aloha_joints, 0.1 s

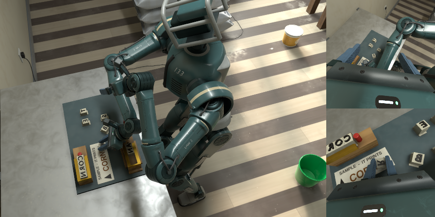R joints 81 -11 -105 83 -141 95 115, 484 96 39, 71 -20 -68, -27 -96 1, 27. L joints 80 37 -37 127 -89 89 15, 372 51 349, 36 -65 -66, -92 -37 -13, 110. Torso joints 396. Base. Camera 440 861 1231, -19 -58 -79, -95 30 0
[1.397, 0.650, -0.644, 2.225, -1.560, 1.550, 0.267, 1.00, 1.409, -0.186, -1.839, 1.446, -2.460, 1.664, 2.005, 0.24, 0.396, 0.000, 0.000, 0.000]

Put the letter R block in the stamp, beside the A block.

[1.397, 0.650, -0.644, 2.225, -1.560, 1.550, 0.268, 1.00, 1.433, -0.174, -1.820, 1.479, -2.447, 1.675, 1.989, 0.00, 0.396, 0.000, 0.000, 0.000]
